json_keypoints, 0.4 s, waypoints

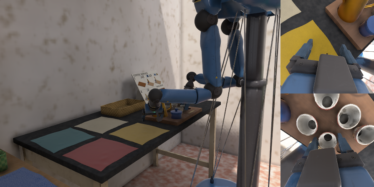R 340 -75 852, 17 20 -97, 77 -64 0, 67. L 363 305 865, 45 -50 -74, -75 -67 0, 94. Base. Camera -350 1354 1255, 59 -78 -18, -80 -60 -3
{"right": {"points": [320.4, -98.9, 968.3, 307.1, -46.8, 852.6, 373.6, -102.8, 852.4]}, "left": {"points": [309.5, 365.0, 954.3, 320.7, 267.0, 865.4, 405.8, 342.9, 865.5]}, "base": [0.0, 0.0, 0.000]}

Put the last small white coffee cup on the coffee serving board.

{"right": {"points": [320.1, -99.2, 993.2, 307.1, -46.8, 877.6, 373.6, -102.9, 877.4]}, "left": {"points": [310.1, 363.9, 955.6, 321.9, 266.5, 866.0, 405.9, 343.6, 865.8]}}
